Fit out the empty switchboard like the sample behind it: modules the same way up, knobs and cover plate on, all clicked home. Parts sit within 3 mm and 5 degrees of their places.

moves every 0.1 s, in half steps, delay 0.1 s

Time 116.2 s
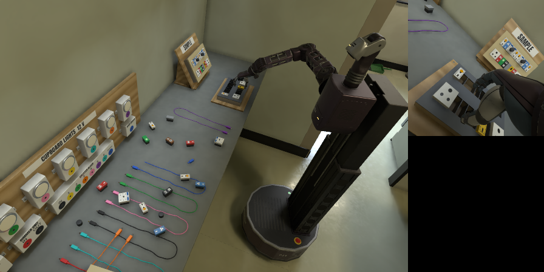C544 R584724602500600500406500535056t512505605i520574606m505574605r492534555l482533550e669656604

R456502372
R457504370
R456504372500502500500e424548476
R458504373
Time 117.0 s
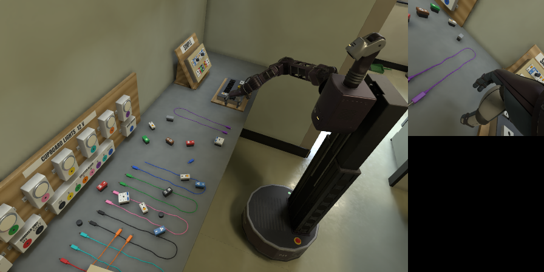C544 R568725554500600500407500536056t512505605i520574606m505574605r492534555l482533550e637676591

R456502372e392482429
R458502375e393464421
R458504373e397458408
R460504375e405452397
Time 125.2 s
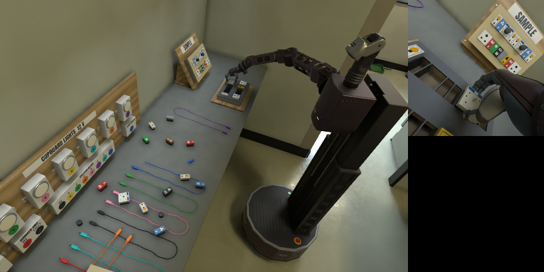C544 R577734641500600500406500535039t513512604i520564606m506564606r491535547l482535543e648661600

hold
Rt500514498i500495499
hold
hold
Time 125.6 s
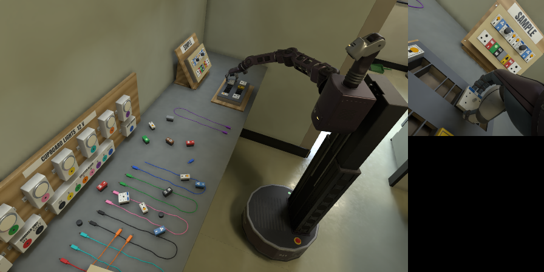C544 R577734641500600500406500535039t512512605i521564605m505564605r491536547l482535543e648661600

hold
R501500496
R501504496
R501508496
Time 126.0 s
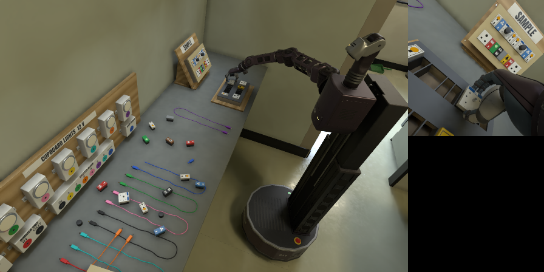C544 R577735641500600500406500535039t512512605i521564605m505564605r491536547l482535543e648661600

R501508496t500509499i499496499m500496499
R501504496t500503500i500499500m500498500
R501502496t500499500i500501500m500501500
R501496496t500497500i500503500m500503500
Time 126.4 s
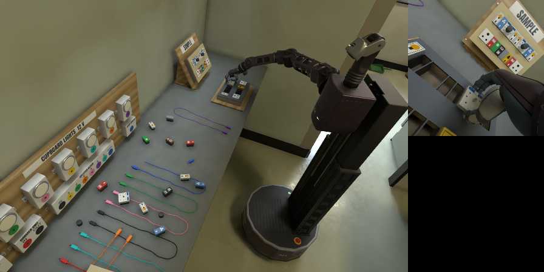C544 R577736641500600500406500535041t512510605i520565605m505564605r491536547l482535543e648662600

R501488496t500495500i500505500m500505500
R501474496i500506500m500506500r500500503l500500502
R501466496t501507500i500493500m500493500r500498509l501498508
R503474497t501512500i500488500m500488500r500498508
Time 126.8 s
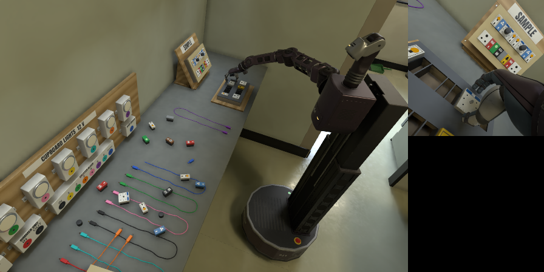C544 R577732641500600500406500535048t512507605i520569605m505569605r491535550l482534545e649660600

Rt500512500m500488500
R505500497t500512500
Rt500509500i499494500m500494500
R503500495t500504500
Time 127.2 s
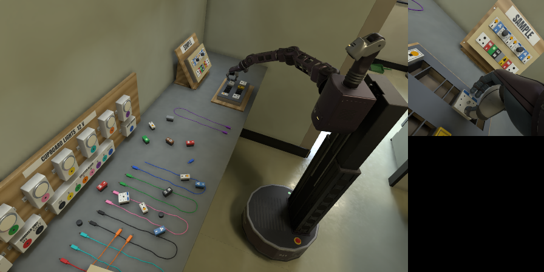C544 R577732641500600500406500535021t513522605i520556605m505556606r491534555l482533550e650659601

R503500495i500499500m500499500
R503500497t500506498i500496499m500496499r500500499l500500499
R503502497t500502500i500499500m500499500r501500500
R501506496r501500500
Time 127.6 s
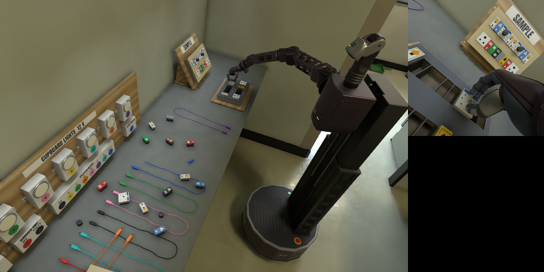C544 R578732641500600500406500535013t513527604i520552605m505552605r492534555l482533550e650659601

R501510496m500501500r500500501
R501512496
R501512496502500500500l500500501
R501514496e491506496
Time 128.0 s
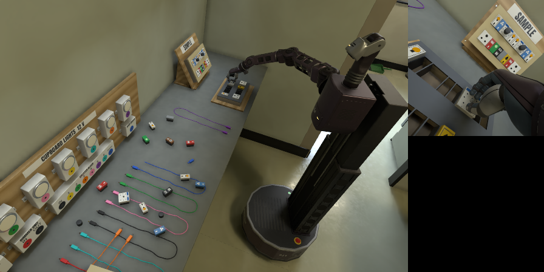C544 R577734641499600500406499535014t513525605i520552605m505553605r492534556l482533550e649661600

R501518496e489508495
R500524498
R500530498
R500530498
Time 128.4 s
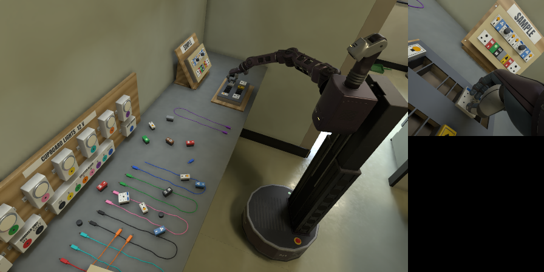C544 R578735640498600501407498536014t513526604i520553606m505553605r492534556l482533550e648661600

R499526498t500496500i500503500m500503500
R499508498i500504500
R499490498t500495500
R499486498t500494501i501504500m500502500
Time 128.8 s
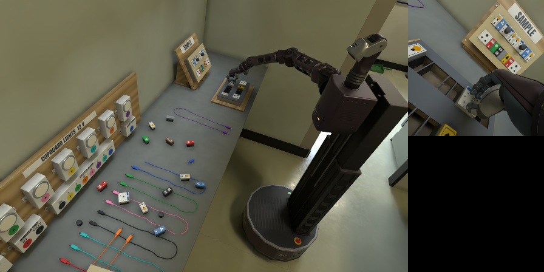C544 R577734641500600500406500535020t513523604i520556605m505555605r492534556l482533550e649660600

R499486496t500497501
Rt500500501i500499500
Rt500502500
hold
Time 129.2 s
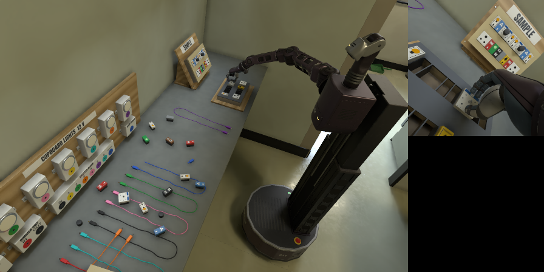C544 R577733640499600501406499535022t513522605i520556605m505556605r492534556l482533550e649659601

R502494499
R503486497
R503474497t500488500i500512500m500512500
R501460496t500482500i500518500m500517500
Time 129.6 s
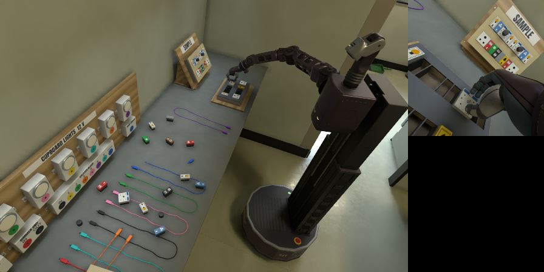C544 R578731641499600501406499535024t513521605i520558605m505558605r492534556l482533550e651658601

R501454496498500500500
R501460496m500508500
R501472496
hold
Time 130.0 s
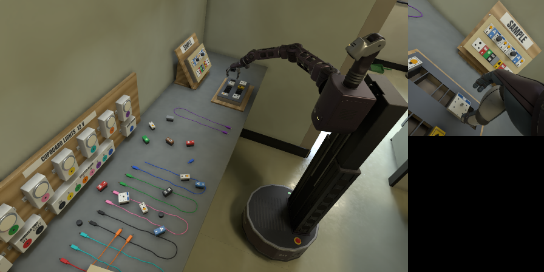C544 R578723641500600500406500535055t513505605i520573605m505573605r492534556l482533550e653654602

hold
hold
hold
B506504506
B516510517
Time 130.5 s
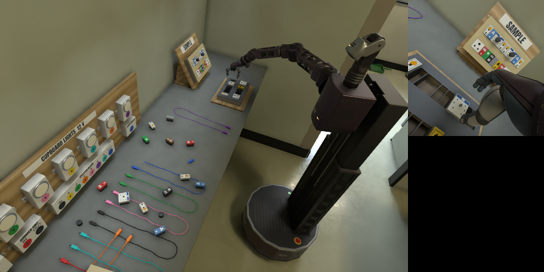C544 R577723640499600500406499535056t513505604i520573605m505573605r492534556l482533550e652654602

R496498493500500498500 B527518529
B537524539
B545530548
B549534553
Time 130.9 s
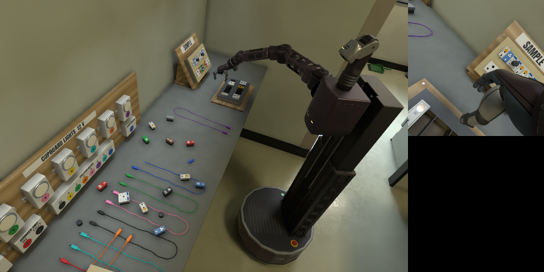C544 R544723618500600500403500524056t513505604i520573605m505573605r492534556l482533550e623654588

B551536555
B551536555
B548533553
B543530548
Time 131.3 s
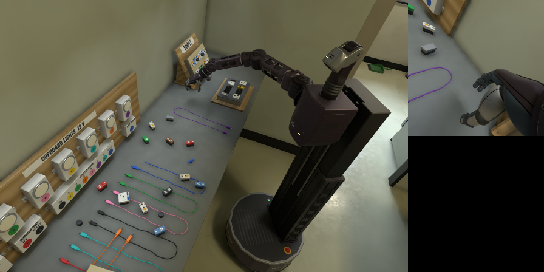C544 R502723579500600500400500508056t513505604i520573605m505573605r492534556l482533550e585654563

B536524539
B527517528
B516510517
hold
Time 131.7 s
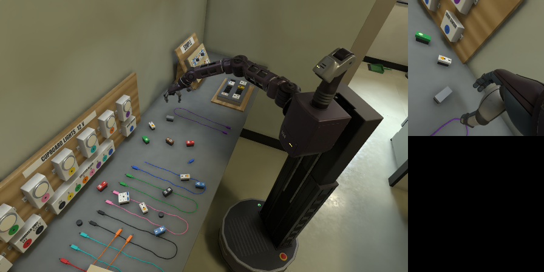C544 R481723554501600500400501499056t513505604i520574605m505573605r492534556l482533550e566654547

hold
hold
hold
hold
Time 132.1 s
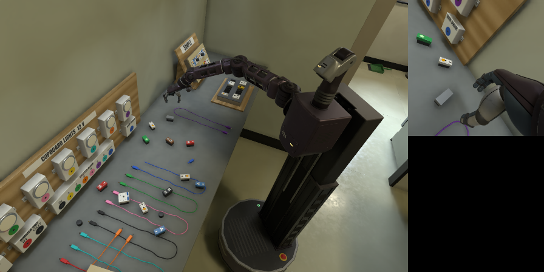C544 R482723555500600500400500499056t513505604i520574605m505573605r492534556l482533550e566654547

hold
R502498499
hold
hold
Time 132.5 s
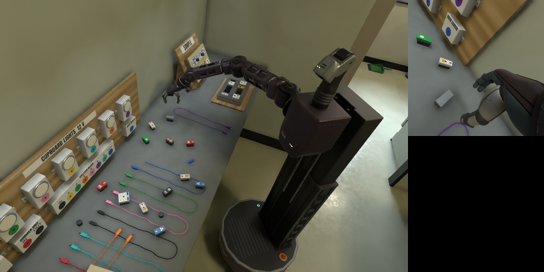C544 R482723555500600500400500499056t513505604i520574605m505573605r492534556l482533550e566654547

hold
R499506477500506500500
R495516460500512500500
R494532449500516500500
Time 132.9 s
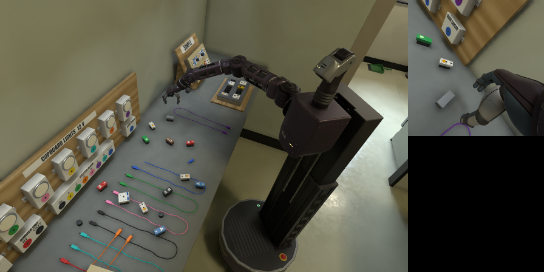C544 R481725552500600500400500503056t513505604i520574605m505573605r492534556l482533550e565654546

R494546449500516500500
R498546467
R499536485500504500500
R503518497
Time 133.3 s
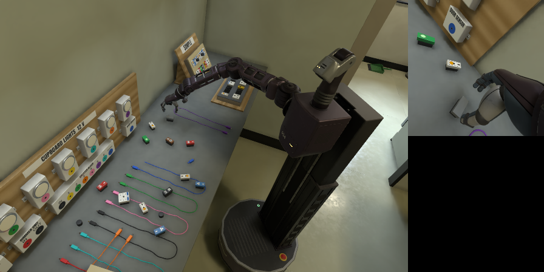C544 R480733545501600500401501510056t513505604i520574605m505573605r492534556l482533550e561656543

R502504499
hold
hold
hold
R502508499502504500500
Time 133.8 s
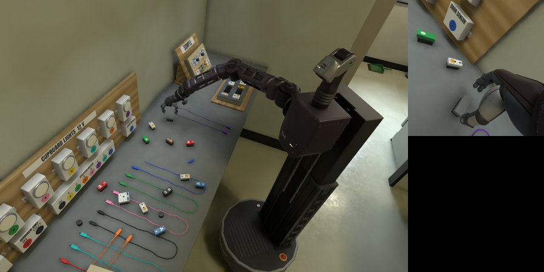C544 R480734545500600500401500511056t513505604i520574605m505573605r492534556l482533550e561656542

R502520499502506500500
R502534499500508502500
R502540499500508502500
R504534501
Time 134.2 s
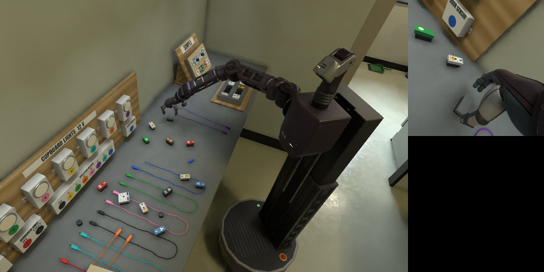C544 R480739545500600500401500515056t513505604i520574605m505573605r492534556l482533550e559659540

R502524499t500506500i500494500m500494500
R504512499t500513500i500488500m500488500
R503504497i500488500m500488500
Rt500501500i500499500m500499500r500500499
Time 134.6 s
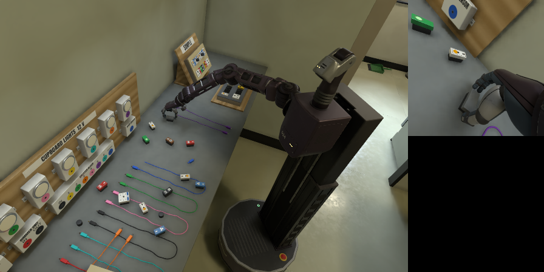C544 R480744546500600500401500516041t513512605i520566605m505566605r492534556l482533550e558662539

R503502497t500505499i500499499m500499499l500500499
Rt501511498i499497499m500497498r500500497l500500498
Rt501512499m500495499l501500498
Rt501513499i499494500m500494499l501500498
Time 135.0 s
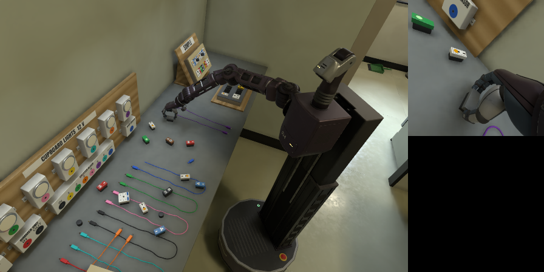C544 R480745546500600500401500516040t513513604i520566605m505566605r492534554l482533549e558662538

Rm500493499r500500498l501501498
Rt501512498i500493499r500500498
R503490497r500500498l500500498
R503476497
R500446498m500494499r500500498l500500498
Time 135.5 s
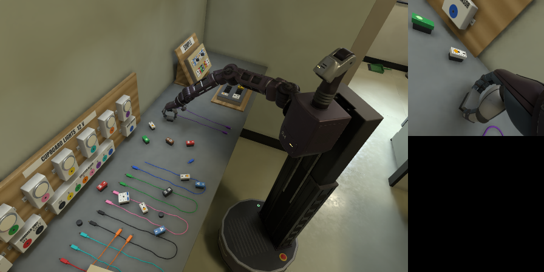C544 R480743546500600500401500516039t513513605i520565605m505565605r492534551l482533546e558660539

R502412499500500498500
R503402497
R503418497r500501498l500501498
R503448497
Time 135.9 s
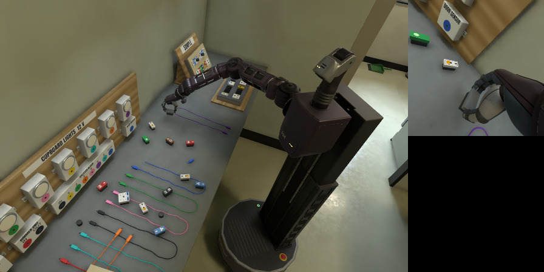C544 R480727546500600500401500516039t513513604i520565605m506565605r492534550l482534545e564653545

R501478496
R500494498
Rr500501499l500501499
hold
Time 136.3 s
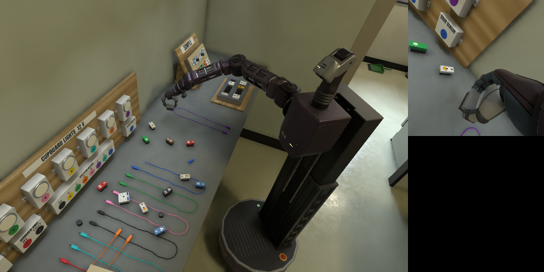C544 R480723546501600500401501516039t513513604i520565605m506565605r492535548l482535543e564652546

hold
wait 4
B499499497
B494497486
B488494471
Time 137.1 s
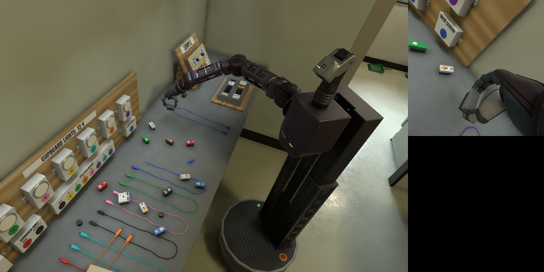C544 R481723548501600501402501518033t513517604i520563605m506563605r492535547l482535542e566652547

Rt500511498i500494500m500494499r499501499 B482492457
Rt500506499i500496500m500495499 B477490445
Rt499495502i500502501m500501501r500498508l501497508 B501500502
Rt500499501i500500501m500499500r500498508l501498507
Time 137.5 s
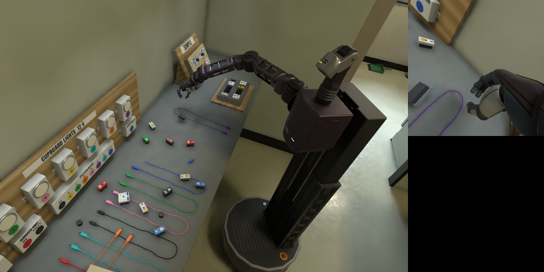C544 R501722571499600499404500528018t513526603i520557604m505557604r491535548l482534544e582652559

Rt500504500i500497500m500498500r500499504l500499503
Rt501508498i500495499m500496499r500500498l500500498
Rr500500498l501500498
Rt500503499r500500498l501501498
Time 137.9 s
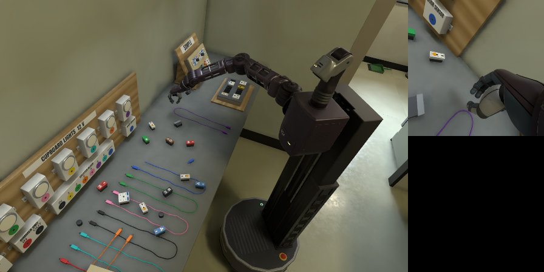C544 R489723559501600501403501523011t514530602i520554604m505555604r492534551l482533546e574652553

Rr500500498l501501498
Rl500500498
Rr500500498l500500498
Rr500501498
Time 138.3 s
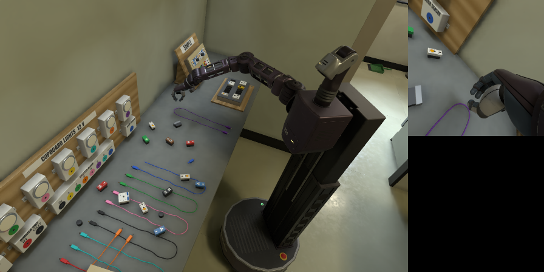C544 R490723560501600500403501523010t514531602i520554604m505554603r492534549l482534544e575652554

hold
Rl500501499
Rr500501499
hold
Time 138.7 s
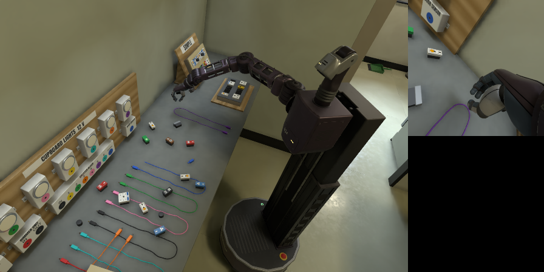C544 R491723560501600500403501523010t514531602i520554604m505554603r492535548l482534543e575652554

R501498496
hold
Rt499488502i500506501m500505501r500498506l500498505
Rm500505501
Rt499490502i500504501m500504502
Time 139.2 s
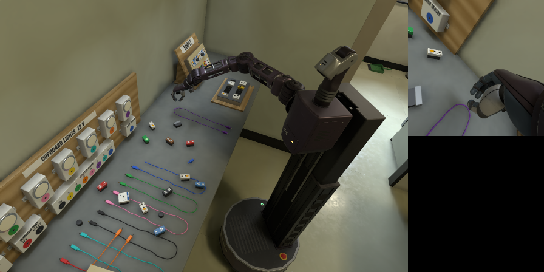C544 R490723560501600500403501523017t513527603i520557605m505556604r492534550l482533545e575652554

R514500491494494501500t500484501i500513500m500514501
R532500479483484502500t500482500i500516500m500517500r500500502l501500501
R556502464470472505500t500485500m500515500l501500501
R576504450458462504500l500500501
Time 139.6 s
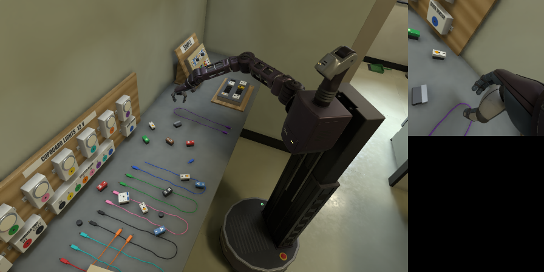C544 R494723557500600492401501516050t513508604i520571605m506571605r492534554l482533548e581653557

R576500450456460502500r500500501l500500501
R557496460465466502500l500500501
R533498473477480501500
R514498485
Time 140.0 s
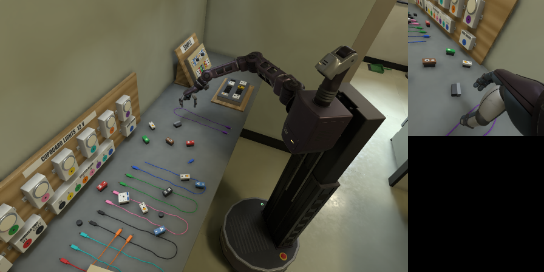C544 R507723548503594467400500491059t512503604i520575605m506576605r492534555l482533549e589654561

R504498493496498499500
hold
hold
B500499501
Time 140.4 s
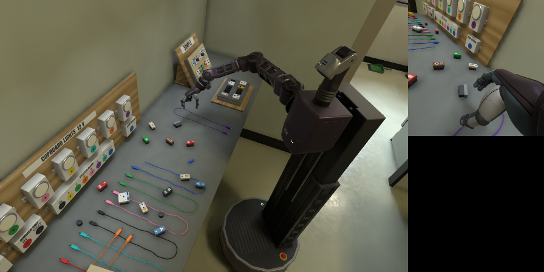C544 R508723547504593464401500489059t512503604i520575605m506576605r492534555l482533550e589654561

B502493507
B506481517
B511469527
B514460535
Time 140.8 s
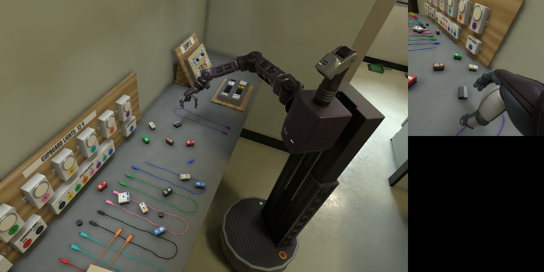C544 R504723546505594465401500486059t512503604i520575605m506576605r492534555l482533550e580654565

B516455540
B517453542
B516456540
B514463534
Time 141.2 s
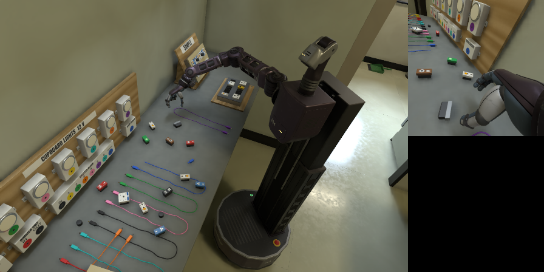C544 R481724547510593465403501474059t512503604i520575605m506576605r492534555l482533550e556654574

B510472526
B506483515
R507494496
hold
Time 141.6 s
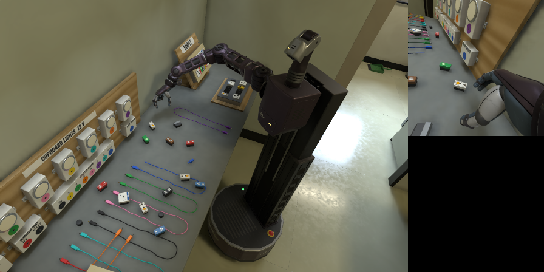C544 R469724546512593466405501468059t512503604i520575605m506576605r492534555l482533550e545654577

hold
hold
hold
hold
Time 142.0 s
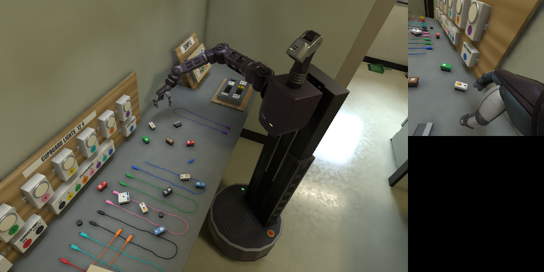C544 R470723546512593466405500468059t512503604i520575605m506576605r492534555l482533550e546654577

hold
hold
hold
hold
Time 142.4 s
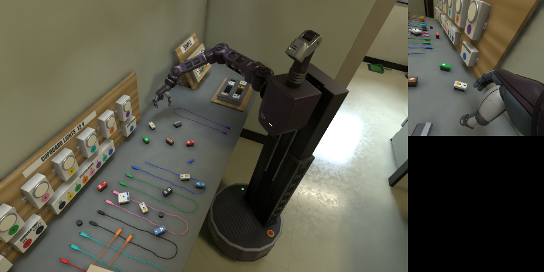C544 R470723546512593466405501468059t512503604i520575605m506576605r492534555l482533550e546654577

R518500492491492496500
R541502483481480491500
R568504473469466484500
R584506467460458480500
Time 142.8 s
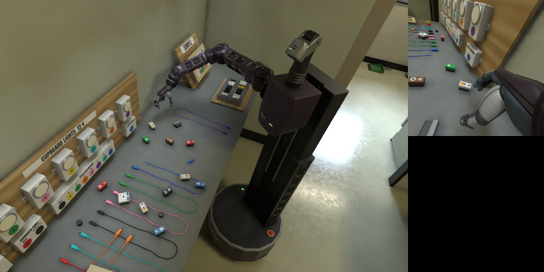C544 R478724543523588458410502456059t512503604i520575605m506576605r492534555l482533550e546655577

R569512471465466483500
R546520478476476488500
R532528485486484490500
R520544492492490492500
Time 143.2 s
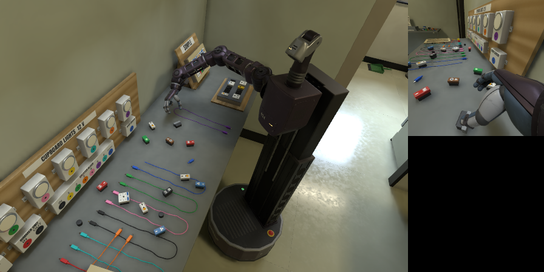C544 R489728538539576448420500439059t512503604i520575605m506576605r492534555l482533550e545660576

R509556496
R503564497
R501562496
R500550498e495550478
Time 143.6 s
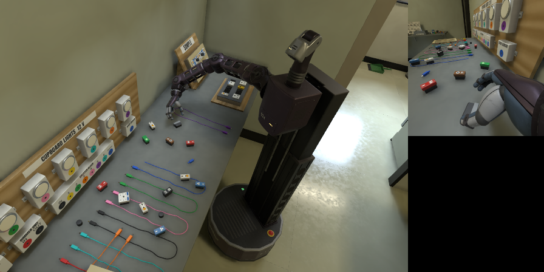C544 R490738538542574447422500438059t512503604i520575605m506576605r492534555l482533550e542670571

R502538499e500542482
R502530499e500534484
R502522499e499524487
R500516498e498520489
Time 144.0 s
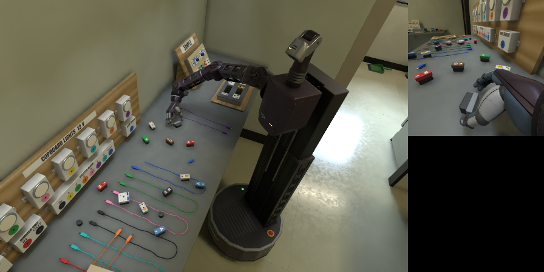C544 R490747537542574447422500438059t512503604i520575605m506576605r492534555l482533550e542677568

R500510498e500514492
hold
R502500499
hold
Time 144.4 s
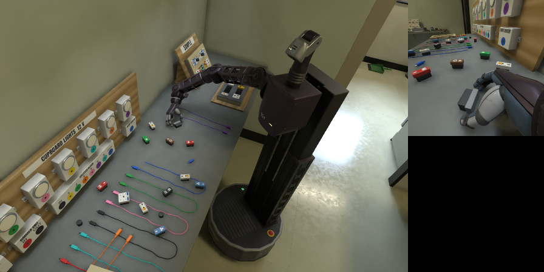C544 R490748538542574447422500438060t512503604i520575605m506576605r492534555l482533550e542679567

hold
Rm499499500
Rt500513500i500487500m500488500
hold
Rt500512500i500488500m500488500
Rt500501500i500501500m499500500
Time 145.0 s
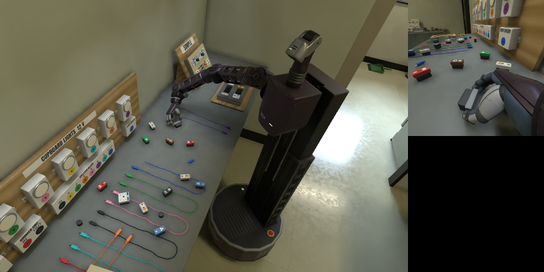C544 R490748538542574447422500438041t512512605i520565605m506566606r492534555l482533550e542679567

Rt501505499i500499499m499500499r500500499
Rt501510499i499496500m500498499r500500497l500500498
Rt501511499i499494500l501500498
Rt500511498i499491499m500494499
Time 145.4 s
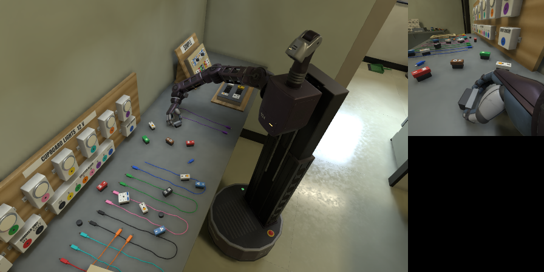C544 R490748538542574448422500438040t513514604i520566606m506567605r492534553l482533548e542679567

Rm500493499r500500498l501501498
Rt500512498r500500498
Rt501513498r500500498l500500498
Rm500495499r500500498l500500498
